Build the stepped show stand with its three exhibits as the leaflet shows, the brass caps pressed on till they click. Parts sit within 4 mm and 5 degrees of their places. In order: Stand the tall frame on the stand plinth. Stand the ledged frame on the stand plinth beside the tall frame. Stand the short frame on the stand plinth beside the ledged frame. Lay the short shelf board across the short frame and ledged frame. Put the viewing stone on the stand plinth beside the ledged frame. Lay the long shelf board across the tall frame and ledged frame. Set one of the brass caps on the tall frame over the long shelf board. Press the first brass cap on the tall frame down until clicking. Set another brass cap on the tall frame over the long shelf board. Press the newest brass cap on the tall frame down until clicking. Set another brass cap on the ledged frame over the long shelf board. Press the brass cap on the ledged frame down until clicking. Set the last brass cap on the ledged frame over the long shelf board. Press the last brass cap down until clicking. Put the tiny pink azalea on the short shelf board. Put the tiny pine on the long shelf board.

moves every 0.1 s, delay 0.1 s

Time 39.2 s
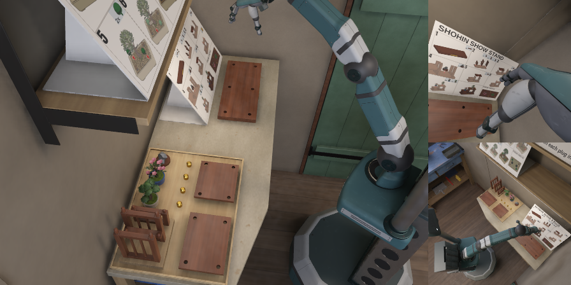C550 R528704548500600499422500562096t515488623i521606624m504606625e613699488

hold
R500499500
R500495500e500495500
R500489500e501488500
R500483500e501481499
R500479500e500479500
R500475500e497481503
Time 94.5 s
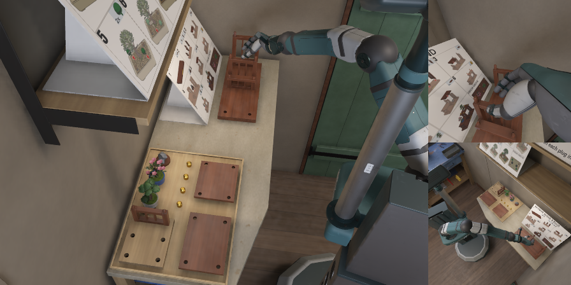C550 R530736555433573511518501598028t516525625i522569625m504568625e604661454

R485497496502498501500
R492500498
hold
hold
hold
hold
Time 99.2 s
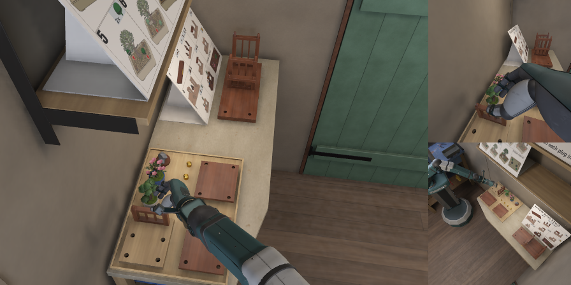C550 R464735391432572511516500599028t516525625i522569625m504568625e541660291

R498508503500500500500
R496517507
R493528512
R491534515
R491536515
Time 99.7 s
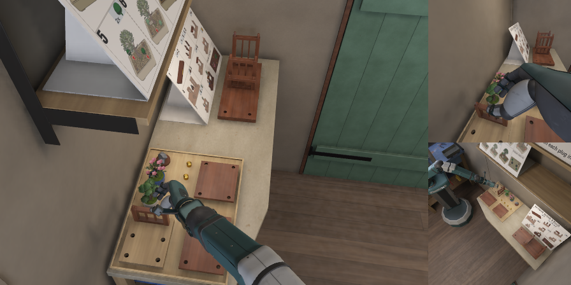C550 R462741394432572511515500599028t516525625i522569625m504568625e539666294

R491534514
R494527511
R496520508
R499510504
hold
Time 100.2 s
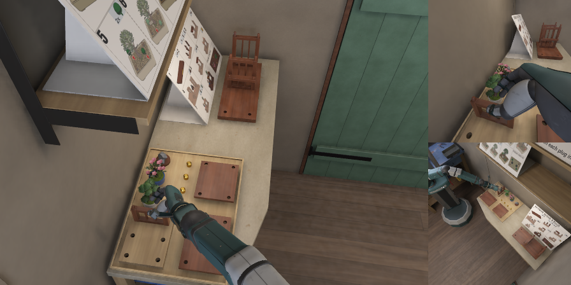C550 R457757400432572511515500599028t516525625i522569625m504568625e535681301

hold
R497507502
R493515503
R492519502500499500500
R493516501
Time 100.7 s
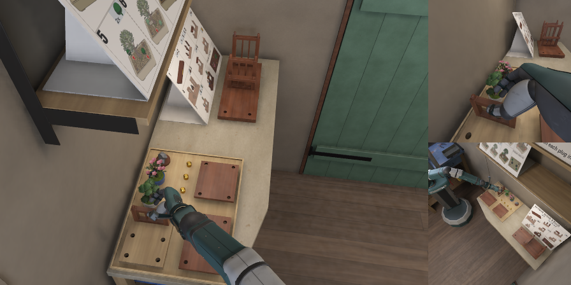C550 R456761401432572510515500599028t516525625i522569625m504568625e534685302

R496509501
hold
R500500500
hold
hold
hold
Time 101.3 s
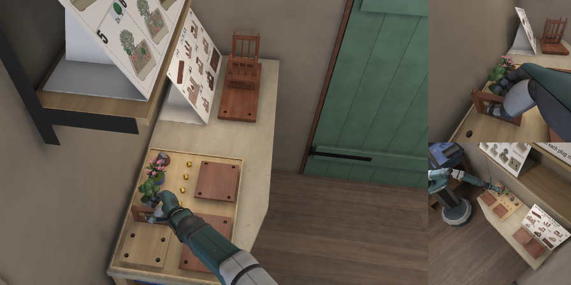C550 R454765402431572510515500599028t516525625i522569625m504568625e532689303

Rt500506500i499496500m500495500
hold
Rt500506500i500496500m500495500
Rt500505500i500496500m500495500
Rt499505500i500496500m500495500
Rt499505500i500496500m500495500
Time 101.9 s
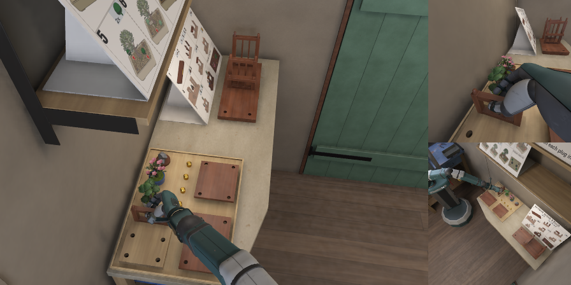C550 R454765402431572510515500599015t516533625i521563625m504561625e532689303

Rt500501500i500495500m500499500
Ri500495500
Rt500503499i500499500m500498499
Rt500508498i500499499m500497499
Rt501512496i500497498m500496498
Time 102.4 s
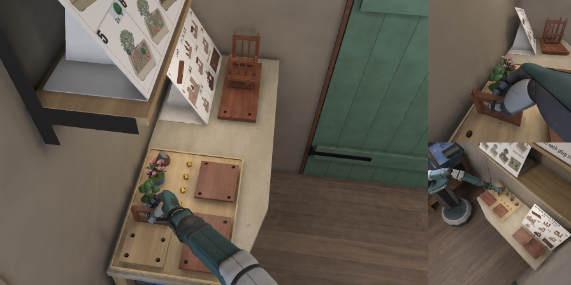C550 R454765402431572510515500599011t515533625i521560626m504560626e532689303

Rt501514496i500494498m500495498
Rt501512496
Ri499493498
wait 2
R500490500
R501481498
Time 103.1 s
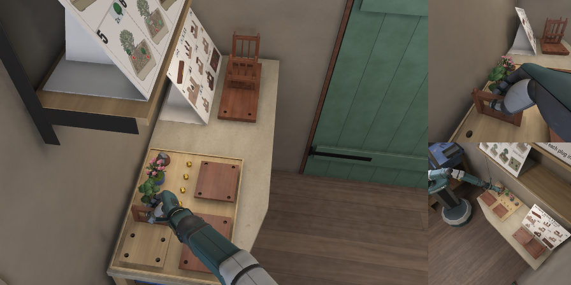C550 R454765402431572510514500599009t515535624i521560625m504560626e532689303

R506476490
R512478480
R517483468
R521489460500499500500
R522492458
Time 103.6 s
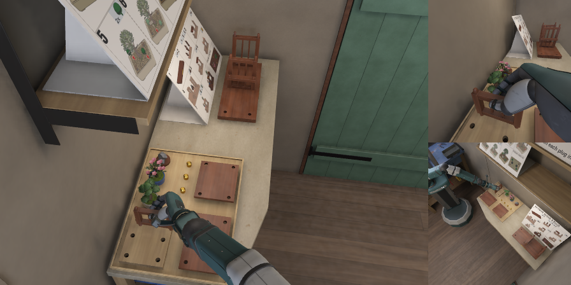C550 R460755392431572510514500599009t515535624i521560625m504560626e536675298

R519493462
R514495470499499499500
R509497478
R505499488t500511497
hold
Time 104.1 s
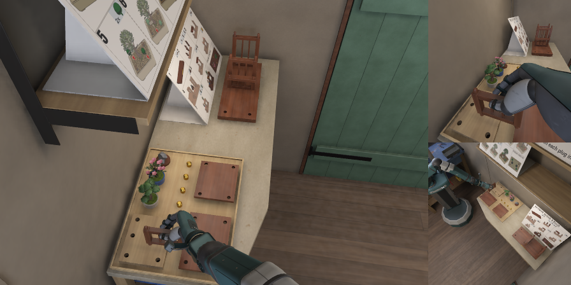C550 R468752377431572509513500599009t515535624i521560625m504560626e541659289

hold
R499500499
hold
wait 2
R499500499
hold
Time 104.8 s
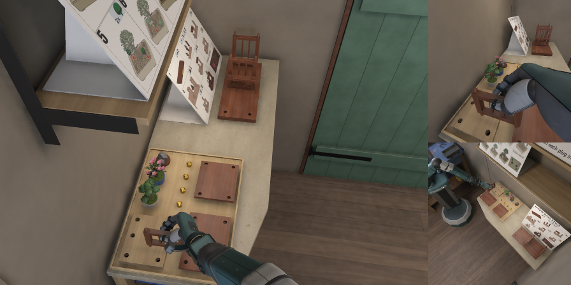C550 R468753376431572509513500599009t515535625i521560625m504560626e541658289

hold
hold
B502500500
B507500500
B514500500
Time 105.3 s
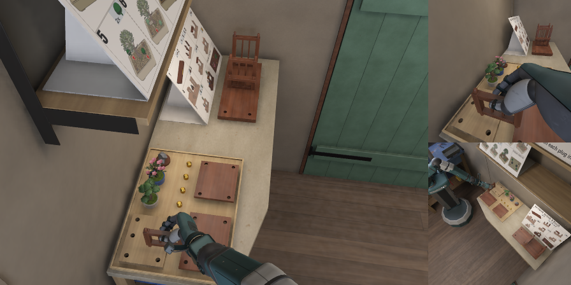C550 R468752376431572509513500599009t515535625i521560625m504560626e541659289

B522500500
R501500501 B529500500
B537500500
B544500500
B550500500
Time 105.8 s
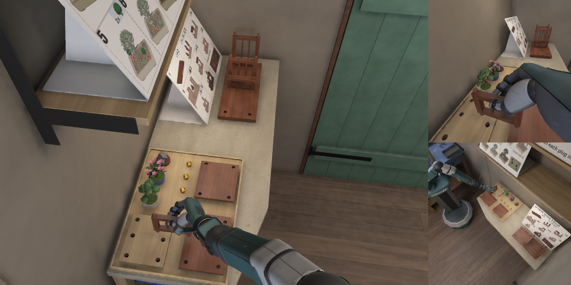C550 R473752390431572509513500599009t515535625i521560625m504560626e545659300

B555500500
B560500500
B565500501
B569500501
B572500500
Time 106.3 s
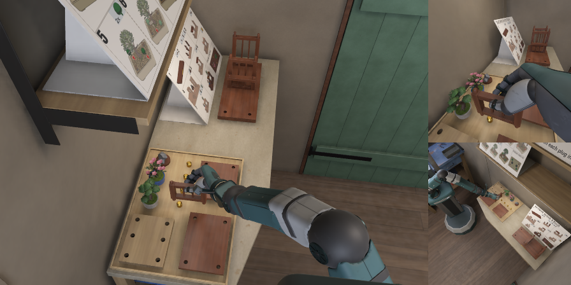C550 R484752418431572509513500599009t515535625i521560625m504560626e556658328

B573500500
B575500500
B575500500
B575500500
B574500500
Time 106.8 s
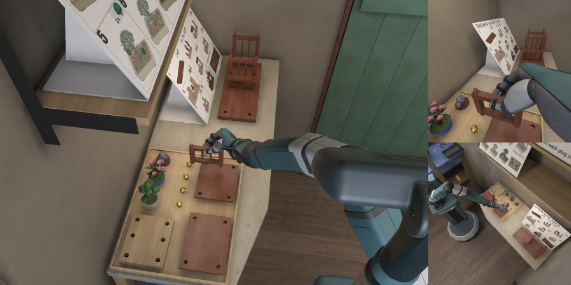C550 R498753455431572509513500599009t515535625i521560625m504560626e569658364

B572500501
B569500501
B565500500
B561500500
B556500500
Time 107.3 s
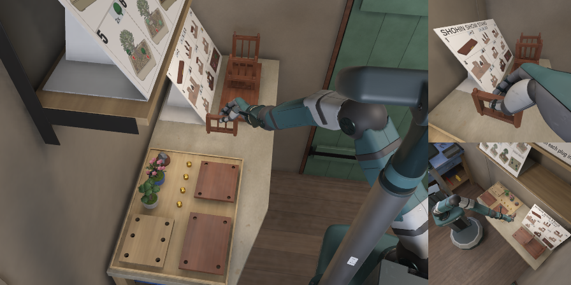C550 R511753491431572509513500599009t515535625i521560625m504560626e584658404

B550500500
B544500500
B537500500
B531500500
B523500500
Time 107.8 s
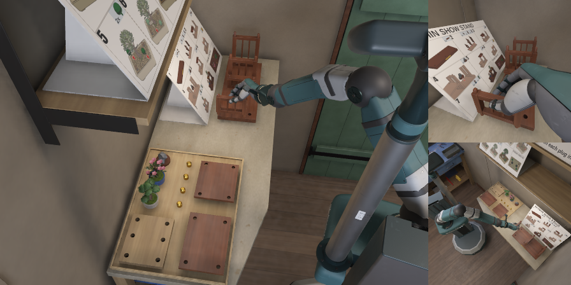C550 R518753511431572509513500599009t515535625i521560625m504560626e591658422

B515500500
B507500500
hold
Rt499510497m500494498
hold
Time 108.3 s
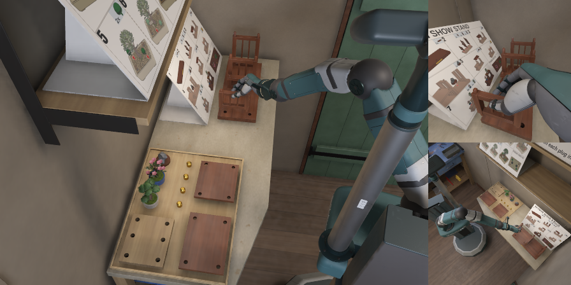C550 R520753515431572509513500599009t515535625i521560625m504560626e593659428

hold
R506506506502500499500
R511512511503500498500
R510518510502500498500
R506518506502500499500
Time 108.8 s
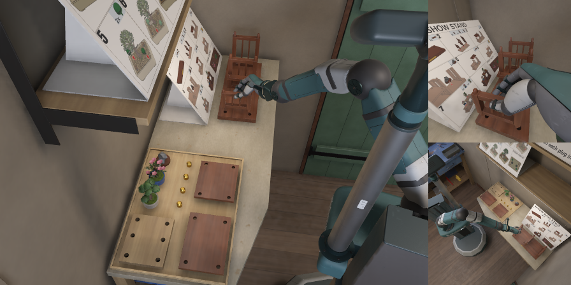C550 R523757519433573511513497599009t514535625i521559625m504559626e593661431

R503512502
hold
R501500500
R501500500
hold
hold
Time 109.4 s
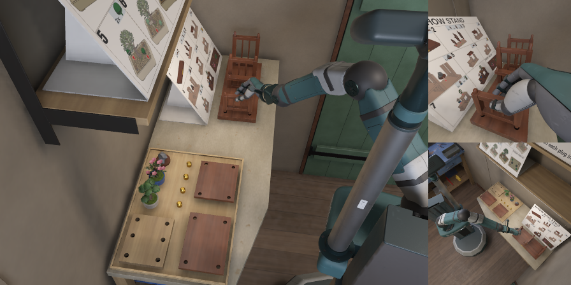C550 R524760519433573511513496599009t514535625i521559625m504559626e593663432

hold
R501500501
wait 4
R500501500499500500500
R501504500
R501505500
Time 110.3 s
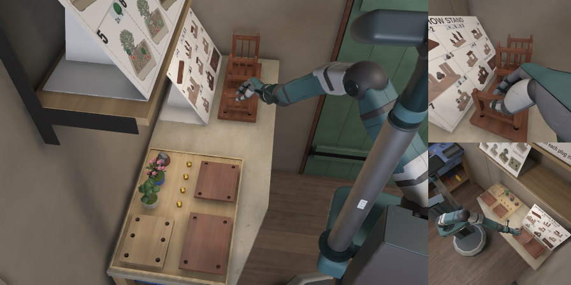C550 R524761520433574511513496599009t514535625i521559625m504559626e593664433

R501506500
R500505500500500501500
R500505500
R501505500499501501500
R501506500
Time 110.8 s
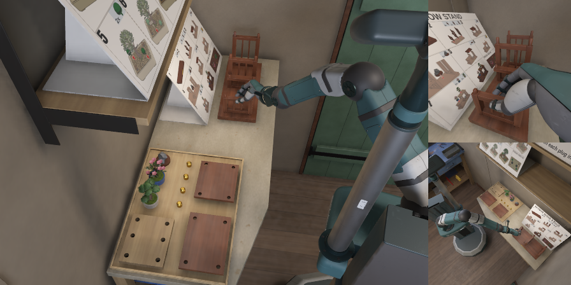C550 R524763520433573511513497599009t514535625i521559625m504559626e592665434

hold
hold
hold
Rt501508498i500495498m501496498
Rt500503499i500498499m500498499
Rt500499500i500501500m500501500
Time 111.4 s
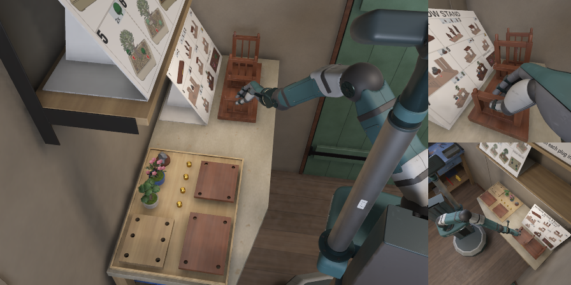C550 R524765520433573511514498599009t514535625i521559625m504559626e592666434

Rt500497500i500503500m500503500
Rt500496500i500505500m500505500
Rt500483499i500517500m500516499
Ri500515500
Rt501489499i500510500
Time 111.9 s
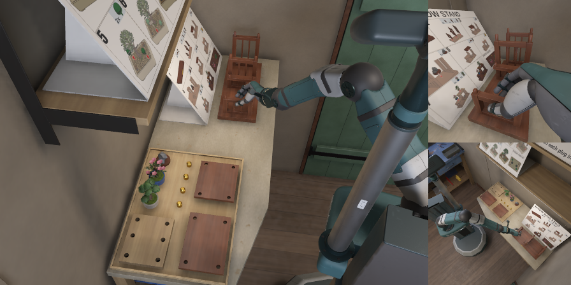C550 R524765520433573511514498599032t514524625i521571625m504570625e592666434

hold
hold
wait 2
R501499500
R503493500
R505487500
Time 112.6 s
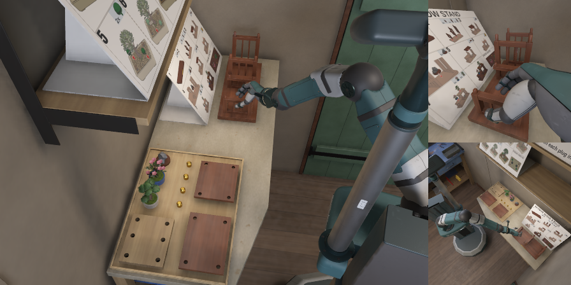C550 R525765520433573511514498599045t515517624i521577625m504577625e592666434

R506480498500501500500
R506478496500500499500
R501483488500496495500
R494491480500492491500
R488497475501489489500
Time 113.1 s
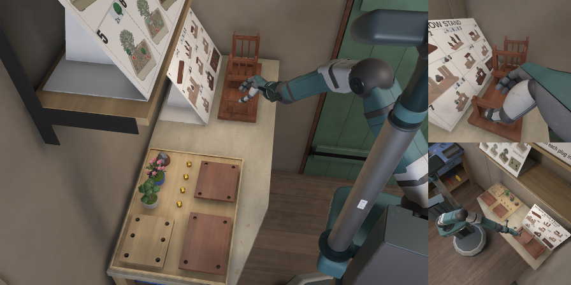C550 R527756517436576510511497599045t515517624i521577625m504577625e595658429

R486501474501488488500
R485503474501487488500
R485504473500487488500
R485503472500487489500
R485503472501486489500
